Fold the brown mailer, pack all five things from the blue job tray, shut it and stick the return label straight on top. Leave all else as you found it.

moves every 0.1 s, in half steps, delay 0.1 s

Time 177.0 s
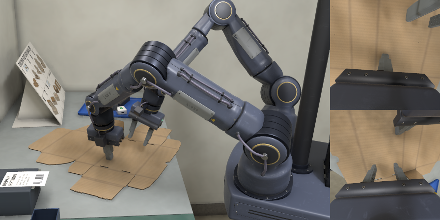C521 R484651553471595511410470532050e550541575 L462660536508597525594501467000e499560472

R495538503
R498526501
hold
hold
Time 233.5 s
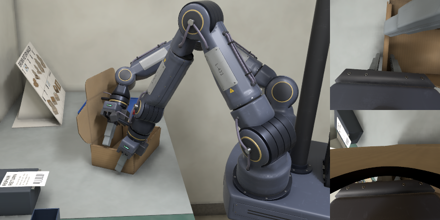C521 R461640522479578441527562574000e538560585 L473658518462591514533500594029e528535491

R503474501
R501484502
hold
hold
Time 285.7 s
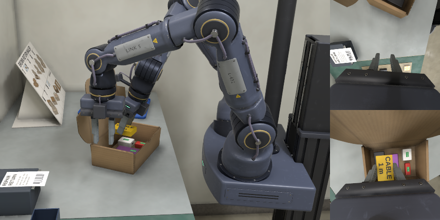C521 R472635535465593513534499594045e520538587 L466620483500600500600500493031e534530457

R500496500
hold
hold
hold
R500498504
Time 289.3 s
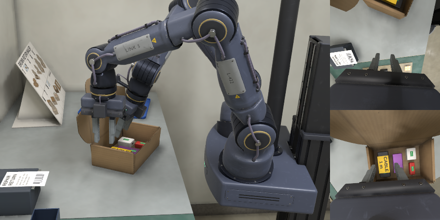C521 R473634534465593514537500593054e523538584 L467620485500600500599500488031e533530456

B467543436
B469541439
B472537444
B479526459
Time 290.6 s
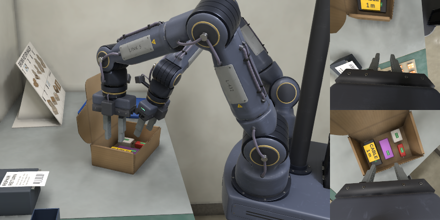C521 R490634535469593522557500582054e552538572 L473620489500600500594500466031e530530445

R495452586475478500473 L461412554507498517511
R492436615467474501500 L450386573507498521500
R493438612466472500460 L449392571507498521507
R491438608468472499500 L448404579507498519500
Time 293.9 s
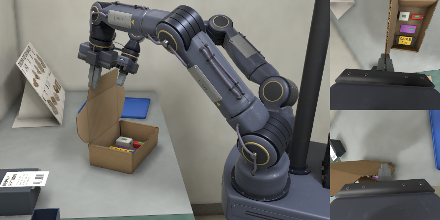C521 R463618590470590469523538590000e559558613 L450597534480598507592521468002e515539473

R549494461533506528500
R541494445527506531500 L498496496
R526496437518502527500
R511496431509500522500
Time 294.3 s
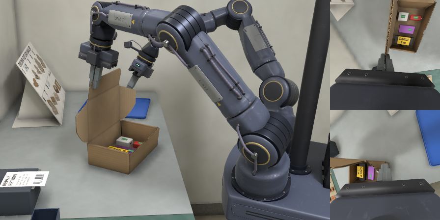C521 R472617584451587490521523595000e573542608 L450596535480598507592521466003e515539473

R494498436504500512500e484486474
R479500443
R465502450
R457502461
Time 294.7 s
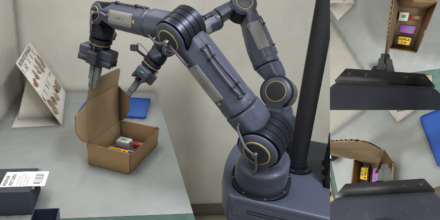C521 R472617572443582495520520596000e572538602 L450596534480598507592521467003e515539473

R450500474
R452502486
R470502495
R493494499 L505496502500500500534
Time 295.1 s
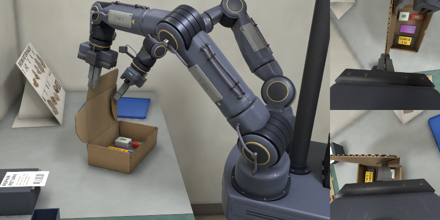C521 R462618567443582494519520596000e563541599 L449596534479598507592522468002e515539473

R527464504 L504496500500502500500
R554434508501496502514
R565420516508484498507 L504496498
R556422521519468493513 L504492500500500500532
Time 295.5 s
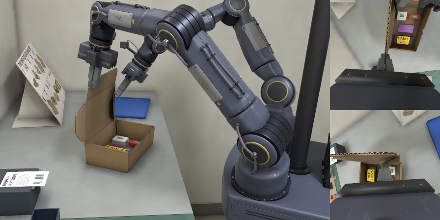C521 R466611568443582494518520596000e569538600 L449596534479598507592522469003e516539473

R536440513528450488500 L509466495502496499500
R516458501532438483521e487520518 L511442490504488495497
R507470492534432482500e464528514 L501450484511468487500
R504474491534434482508 L488480481517448480493
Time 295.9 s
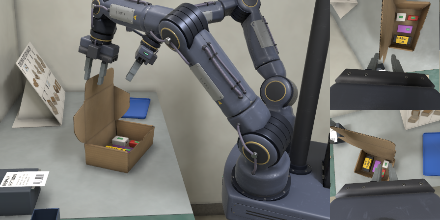C521 R474599570451587491487503599021e575537603 L451590533480598507594521472031e517538473

R502474490535434484500 L480502479519438476500
R502472490535434484508 L480508479521436476494
R498472492536432483500 L478510480521436476500
R492472493536432483508 L476510481521436476494
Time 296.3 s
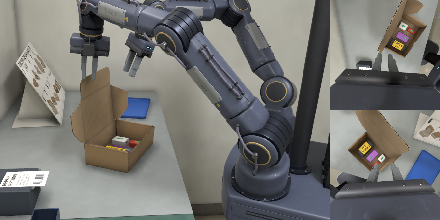C521 R474593569466594494442484580037e567541602 L447588530491598515599507514018e513541472

R476468492535432484500 L476510481521436476500
R457468491531438486500 L476510481521436476496
R428482488522460491500 L476510481521436476500
R414504486512482496500 L475514482521436476494
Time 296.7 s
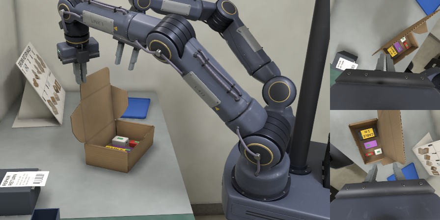C521 R469587567478597504411478540045e554545593 L442590526499596527581485556006e509545469

R441540490 L475524482520438478500
R482562496501500502460e483528511 L477540485518442479500
R509550500501502502460 L486568491512458485500
R517536498500500500460 L495596498507480492500
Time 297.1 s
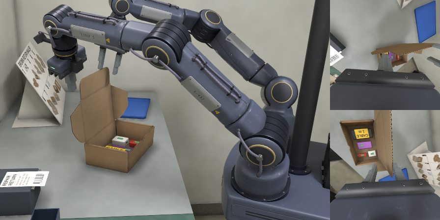C521 R457592565479597507408477531046e542552585 L436596522499591541545464582000e507546464

R511534499500500496460 L496608505
R505528502499500494460 L497592506
R504514500497502495470 L501552506
R504506500
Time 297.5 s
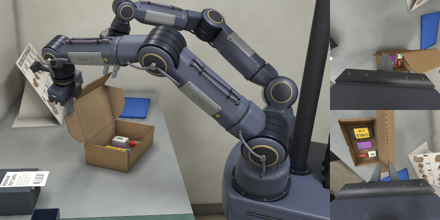C521 R458596565478597508408477531016e544552587 L434613523497589545536459584000e505550461

hold
R501502502500500500500
hold
R503502501 L513536500
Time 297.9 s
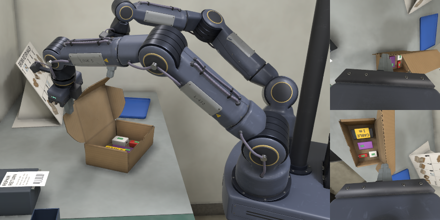C521 R459596564479597507408478531000e543553587 L433613523495589546537459583000e505549460

hold
hold
L518534486492500497500
L526532475491498505500
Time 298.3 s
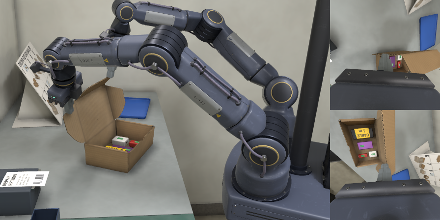C521 R459596564479597507408477531000e543553587 L433613523495589546537459583000e505549460

L542530472487496518500
L557528475483494529500
L571526493484494535500
L570522513491494534500
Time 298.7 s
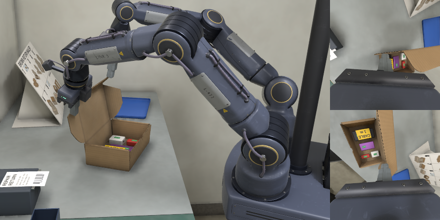C521 R459596565479597507408478531000e544553587 L439614519479589542539469587000e515539455

L559492535500498534500
L548490545504500525500
L529496552505500513500
L515498555
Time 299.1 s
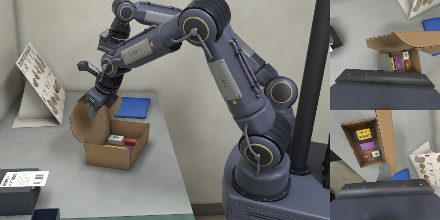C521 R459596565479597507408478531000e544553587 L451616525459583539542479588000e528530457

L499502555
L487502552
L475502542
L470502534
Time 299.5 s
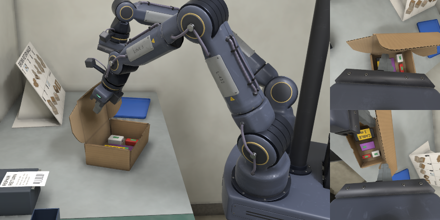C521 R459596565479597507408478531000e544553587 L451617536458581540543479588000e526531465

L481502519
L496496505
L520470483
R496504502501500502500 L537442463500500500514
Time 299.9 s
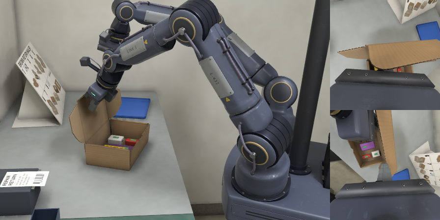C521 R459596565479597507408478531000e544552587 L447617540458582540543479588000e523533469

R465510511503500510500 L538426439498500501506
R431518523506500520500 L528426420498500501514
R425530525508500525500 L512444397497498504500
R440534524509500527500 L498468384495496507516
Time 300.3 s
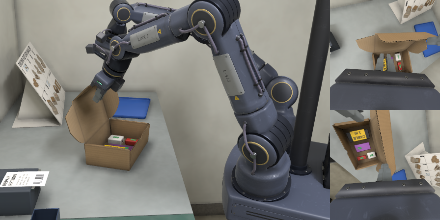C521 R452597566472596509409471530000e541555586 L454604529457581539543480588010e533527457

R451540523510500528500 L492480376496494509500
R456542523510502528500 L493484387496494509500
R461548520509502527500e499516523 L496490428
R463554519509502527500
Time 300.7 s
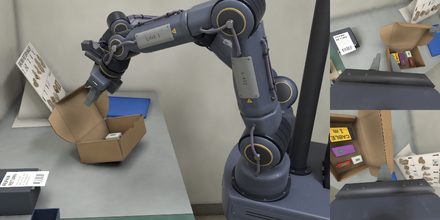C521 R440604570455588515416453527000e541557588 L453598505451580536541485590026e544525445

R466560518509500527500
R472566515509500527500
R478564509508500528500
R485560506507500526500
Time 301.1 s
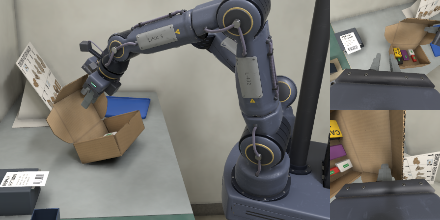C521 R432617573438575521428434523000e540560591 L452598502451580535540486590026e545524444

R491550505505500518500 L502498499
hold
R512480496499500498500
R525444492
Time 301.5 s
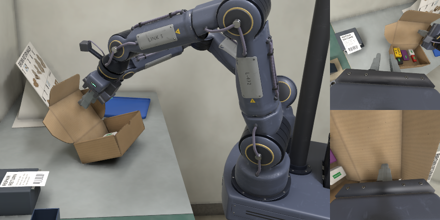C521 R430625574430568523436426521000e539561591 L452598501451580535540486590026e545524444

R539422489498500496500e531462508
R549422486498500496500e537460510
R557430484499500494500
R562438481499500494500
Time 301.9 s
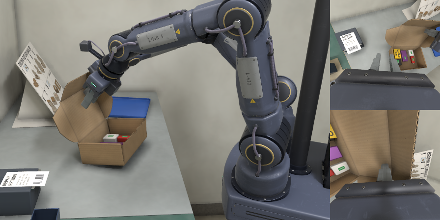C521 R437613571432570522434429522000e546553593 L452598501450580535540486590026e545524444

R568446478498500496500
R568458478498500496540
R546474485498500496540
R520488494499500498540
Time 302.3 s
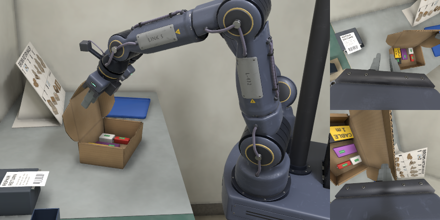C521 R450602567434572521431431522000e555544593 L452598501450580535540486590026e545524444

R503496501498500496540
R503492501498500496540
R517466493498500496540
R527440486500500496527
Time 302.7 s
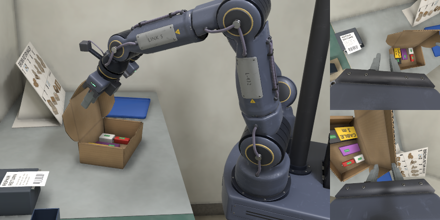C521 R452600567436574521430433523045e557543593 L452598501451580535540486590026e545524444

R485430488499500494500 L504498500
R430446496496500488500e431540466
R403466501496500488500e406560454
R409478502497500490500
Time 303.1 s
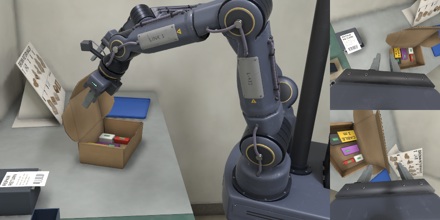C521 R448588565440578520426437524072e553544590 L453598501450580535540486590026e545524444

R420498501
R426538505499500498500
R440562506
R466546504
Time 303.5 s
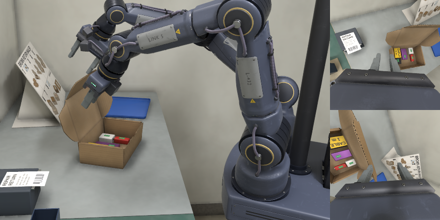C521 R431588565444581518423441525072e537556578 L452598501450580535540486590026e545524444

R488516499
hold
hold
R502502499
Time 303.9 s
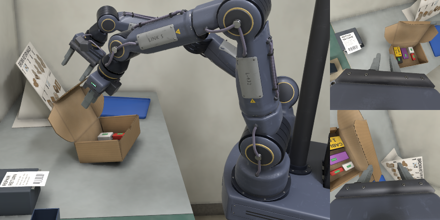C521 R426594566444581518423441525072e534561575 L452598501450580535540486590026e545524444

hold
L503500501
hold
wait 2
R514500497
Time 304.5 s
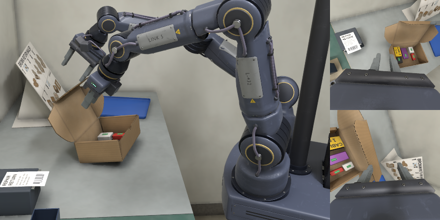C521 R426594566444581518423441525072e534560576 L452598502450580535540486590026e545524444

R527500495
R536498495 L503498501
R536496495
R533494494
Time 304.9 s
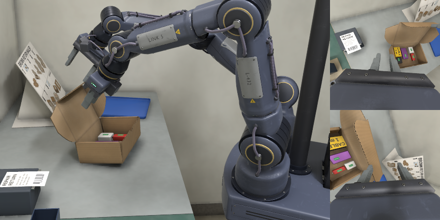C521 R431594565444581518423441525072e537557579 L452598502450580535540486590026e545524444

R533490494
R534480496
R536468495500500500494
R543466496501496506500e534472525
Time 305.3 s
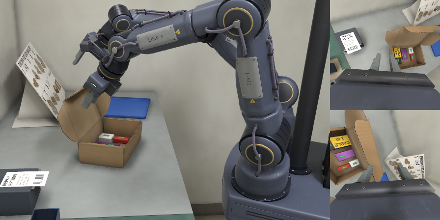C521 R437592564444581518423441525072e542552583 L452598502450580535540486590026e545524444

R552474496504490512482
R562490497506482520500
R565506495505478522500 L503498501
R546510498503484514500
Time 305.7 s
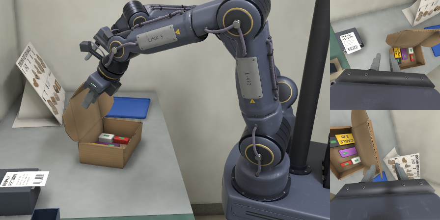C521 R447587563436576516427434518054e554544590 L452598502451580535540485590026e545524444

R521504498
hold
R502500499500500500500
hold
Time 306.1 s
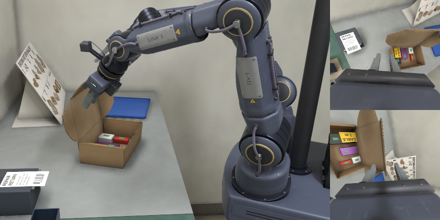C521 R453588562431571512430430512054e561540595 L452598502451580535540486590026e545524444

R503498501
hold
hold
R486514503497502486495 L470514500497526511508
R470530507495502473492 L439530500495550521517
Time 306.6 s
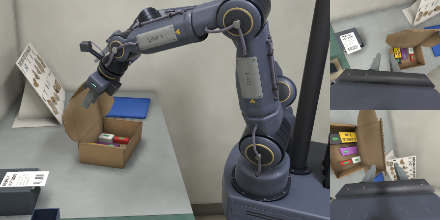C521 R453588562431571512430430512054e561540595 L452598502450580535540486590026e545524444

R458548506495500478500 L415544497493564526500e407550472
R463550506497500490460 L415542497494566528525
R478534505499500498460 L417540496497568529500
R492512502501500502468 L418540498498570530522
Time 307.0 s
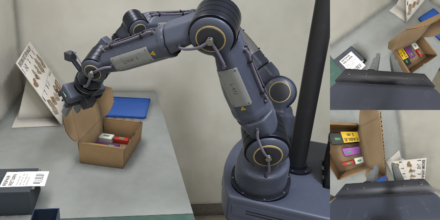C521 R445597564441580511421440515032e550548593 L437606502456574550574498567036e529533439

L416544503497566529500
L412550512498562526500
R503498501500500500500 L428552540503542514500
L451548566508522503500
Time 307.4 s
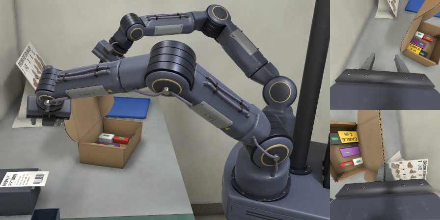C521 R444599564441580511421440514002e549549592 L419616502471568567595516526058e507556434

L485532584508508498500
L508522584505504497500
L513510561504500498500
hold
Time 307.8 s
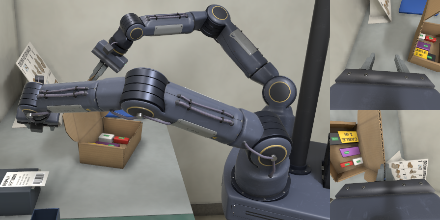C521 R444599564441580511421440515002e549549592 L413624517479564573598514516058e496569442

hold
L502496499500500500500
hold
L503498501
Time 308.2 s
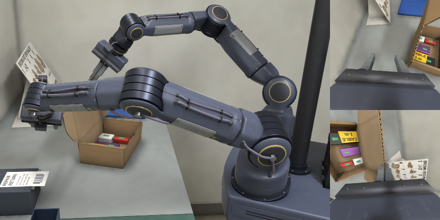C521 R444599564441580511421440515002e549549592 L414624520479564574598514516058e496569444

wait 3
R503498501
hold
hold
L529494499501502497500
L555490496504504495500
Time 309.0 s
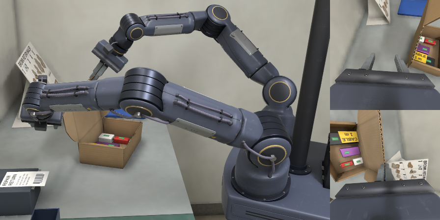C521 R444599564441580511421440515002e549549592 L414624520479564574598513516058e496569444

L565488495505506493500
L558492499504508491500
L551494512505512488500
L548494522505516488500
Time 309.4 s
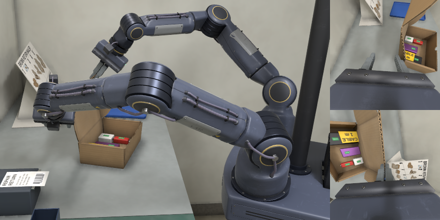C521 R444599564441580510421440514002e549549593 L426623520486563577599508512057e500564438

R502498504 L542496532506518486500
L536498540505518484500
L536498542507518483500
L536498544508518485500
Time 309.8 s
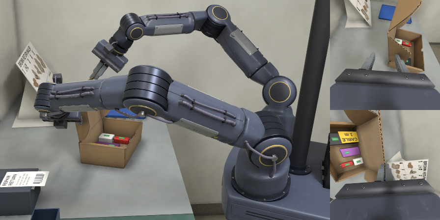C521 R444599564441580510421440514002e549549593 L433623526501560580600497500057e498566439

L526500545506518486500
L510500545504518487503
L499502546502516487503
L494504541502514490475
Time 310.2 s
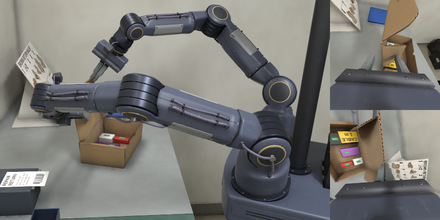C521 R444599564441580510421440514002e549549593 L437623534518556581598487487058e493572446

L498504530499510494500
L499502516499504498460
L502498508500500500460
L503498501501498502460
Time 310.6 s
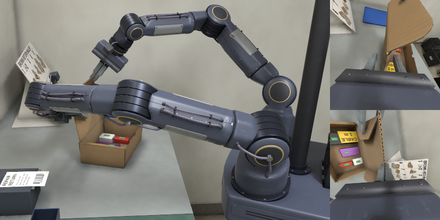C521 R444599564441580511421440514002e549549592 L436624540525555580597483481040e490579456

hold
hold
hold
hold
hold
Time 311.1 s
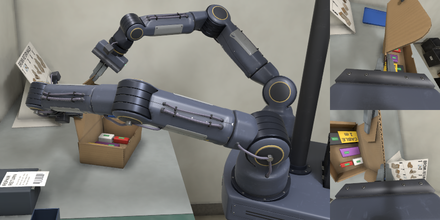C521 R444599564441580511421440514002e549549592 L437624540525555580597484481008e490578455

L499500498500498500517
L497500499
L496500497500498500540
L496498488499494503500
L501498477498492505540
L508494460499490507526
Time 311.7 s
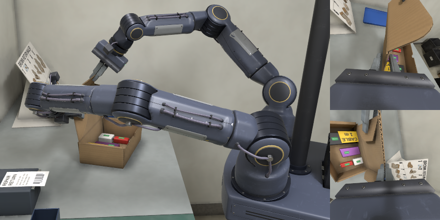C521 R444599564441580511421440514002e549549592 L436624539524555580597484482032e490578455

R503498501500500500540 L511492447500488509500
R502498499500500500540 L509492430499484512500
R502498499500500500540 L506488425498478510494
R503498501500500500540 L510474441494462501500
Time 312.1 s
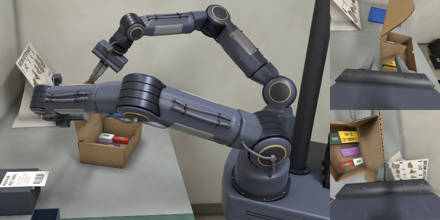C521 R444599564441580511421440515002e549549592 L437623528513557581599490491058e495570442

R506494499501500502540 L518460461489442492488
R521474498501500502540 L527452470486430487500
R533450494500500500540e520482503 L528452467485428485493
R512434494500500500530e502492490 L526452468485430485500
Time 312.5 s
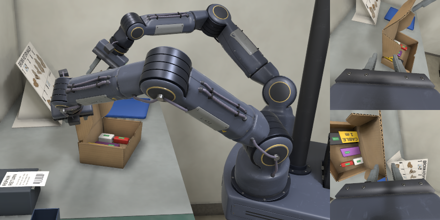C521 R445597564441580511421440514042e551548592 L440616519485562577595487528046e510552433

R474434493499500498500 L526454468485430485494
R440440493 L526456468486434487500
R425452494 L525456466488436486493
R428490499502502499500 L526458468489438488500
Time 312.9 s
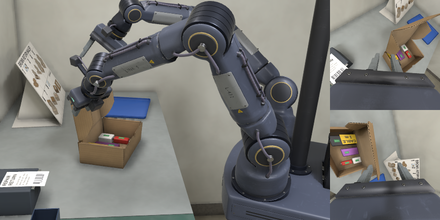C521 R441584562442581510421441515072e547549587 L445607512458572556568484571033e530532441

R435534505 L528456467489436488500
R452550507 L525464474490450489500
R474532507 L512480485495472494500
L503494494496490497500
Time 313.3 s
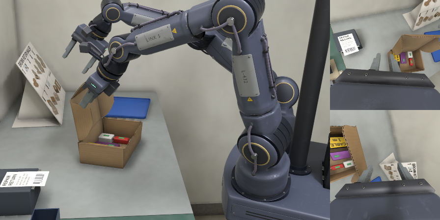C521 R428588562443581511420442515072e535558576 L450599505447579531532485593026e544524448

hold
hold
hold
R514506497498498501500
